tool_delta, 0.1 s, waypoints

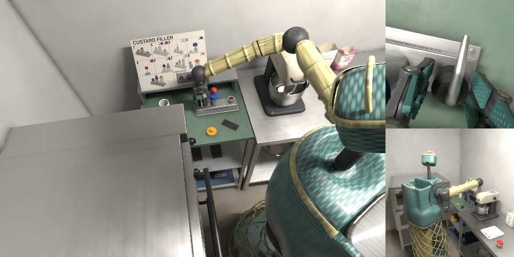R -36 1133 956, 0 100 0, -100 0 -4, 50. Base. Camera 1213, -6 83 56, 100 8 0

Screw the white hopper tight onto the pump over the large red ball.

R500500486501500501500 B500500500
